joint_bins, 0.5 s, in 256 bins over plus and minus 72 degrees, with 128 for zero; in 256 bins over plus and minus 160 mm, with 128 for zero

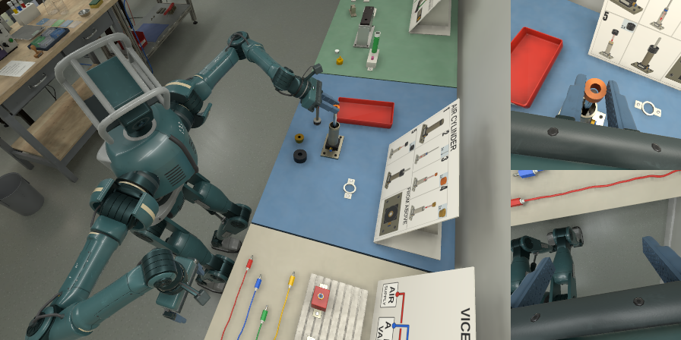R joints 155 87 -129 125 -73 109 -140, 303 -372 1045, 0 0 -100, 0 -100 0, 110. L joints 112 69 -104 116 -128 63 64, 561 332 1076, 81 11 -57, 13 -99 0, 26. Torso joints 355. Base. Camera 630 -493 1844, -28 53 -80, 95 29 -14

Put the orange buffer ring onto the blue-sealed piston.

128 128 128 128 128 128 128 255 126 128 128 128 126 127 129 0 128 128 128 128
